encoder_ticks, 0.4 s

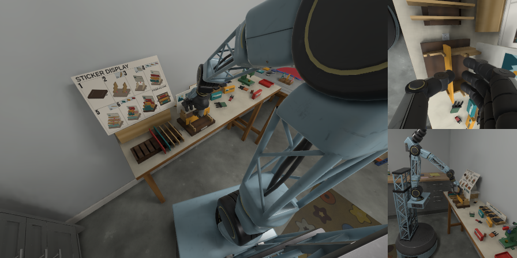R joints -6 -1 -7 128 12 33 -26, 588 22 1002, 36 11 -93, 89 26 38, 14, tips 0 -7 173, 30 30 179, 0 30 179, -30 31 178. Torso joints 358. Base. Camera 16 182 1508, 65 -18 -74, -27 -96 0
1976,2033,1965,3503,2182,2422,1753,14,0,-7,173,30,30,179,0,30,179,-30,31,178,358,0,0,2048

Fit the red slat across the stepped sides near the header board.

1941,2028,2045,3508,1986,2417,2182,14,0,-7,173,30,31,179,0,31,179,-30,31,178,358,0,0,2048
